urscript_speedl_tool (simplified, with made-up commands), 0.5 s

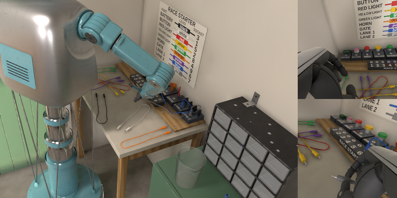R 16 945 1328, -44 87 20, 41 -1 91, 1, tips 17 35 106, 19 56 108, 6 45 63. L -294 696 1518, 42 86 -28, -55 1 -83, 12, tips 17 -28 107, 17 -66 108, 6 -44 74. Base. Camera 994, 5 58 82, 100 -9 0

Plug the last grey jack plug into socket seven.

right: speedl(in_tool([0.024, 0.044, -0.083, -0.08, -1.14, 0.28]), a=5)
right: rq_move(254)
right: set_thumb([0.002, 0.009, -0.005])
right: set_index([0.001, -0.008, -0.004])
right: set_middle([0.000, 0.000, 0.000])
left: speedl(in_tool([0.000, 0.000, 0.000, 0.00, 0.00, 0.00]), a=5)
left: rq_move(222)
left: set_thumb([0.000, 0.000, 0.000])
left: set_index([0.000, 0.000, 0.000])
left: set_middle([0.000, 0.000, 0.000])
set_base([0.000, 0.000, 0.000])
